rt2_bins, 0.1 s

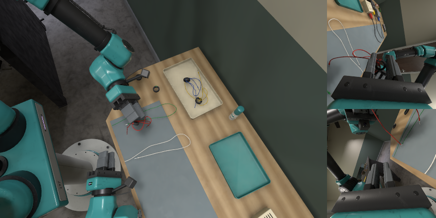R 389 -179 81, 38 92 -10, 53 -31 -79, 14. L 531 -129 164, 11 -98 -16, -50 -20 84, 27. Camera 528 -335 686, 16 34 -93, 89 -45 -1

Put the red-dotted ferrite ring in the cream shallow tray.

0 131 122 128 124 128 126 217 134 131 134 130 127 128 254
